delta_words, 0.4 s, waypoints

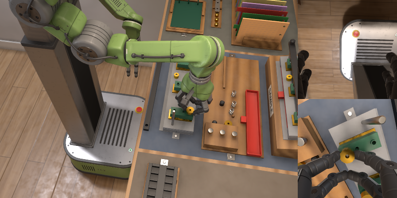R 136 800 514, -1 100 0, -86 -1 52, 18, tips 18 -17 146, 18 17 146, -18 5 141, -18 -5 141. L -74 1090 954, 0 100 0, -16 0 -99, 126, tips 18 74 147, 18 -74 147, -18 -74 147, -18 74 147. Base. Camera 1692, -1 83 56, 100 1 0

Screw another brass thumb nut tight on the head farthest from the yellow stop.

R right 9 up 1 near 12 tipnear 1 cw 51 close 15t500516493i500477490m500491497r500509497 L right 0 B500500500
